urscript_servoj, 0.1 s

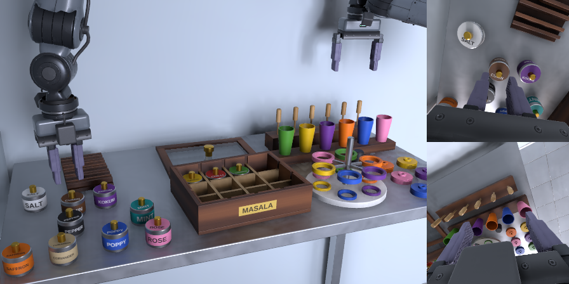R joints 10 1 -44 105 21 -112 24, 377 -4 217, 0 0 -100, 0 -100 0, 94. L joints -7 93 -84 82 1 11 -66, 37 684 88, 0 0 -100, 40 -92 0, 32. Torso joints 756. Base. Camera -786 469 479, 92 -8 -37, -8 -100 0
servoj([0.1671, 0.0260, -0.7765, 1.8244, 0.3727, -1.9499, 0.4190]) # right
rq_move(0) # right
servoj([-0.1219, 1.6238, -1.4681, 1.4376, 0.0190, 0.1865, -1.1487]) # left
rq_move(169) # left
set_torso([0.756])
set_base([0.000, 0.000, 0.0000])

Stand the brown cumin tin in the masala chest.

servoj([0.1674, 0.0250, -0.7771, 1.8235, 0.3728, -1.9496, 0.4196]) # right
servoj([-0.1183, 1.5416, -1.4580, 1.3506, 0.0052, 0.1931, -1.1600]) # left
rq_move(180) # left
